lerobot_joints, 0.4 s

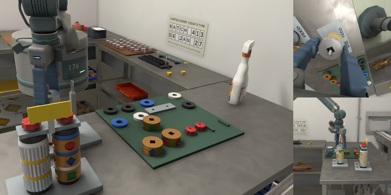R joints 41 45 87 2 53 -71, 489 -390 165, -5 9 -100, -47 88 10, 60. Torso joints 249. Camera 1083 -844 477, -48 78 -41, 83 55 7
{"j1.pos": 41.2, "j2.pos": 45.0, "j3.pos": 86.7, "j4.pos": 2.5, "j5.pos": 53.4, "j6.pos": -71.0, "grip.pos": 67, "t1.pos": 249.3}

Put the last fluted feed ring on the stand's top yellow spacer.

{"j1.pos": 41.3, "j2.pos": 47.0, "j3.pos": 87.3, "j4.pos": 2.5, "j5.pos": 50.6, "j6.pos": -71.2, "grip.pos": 49, "t1.pos": 249.4}
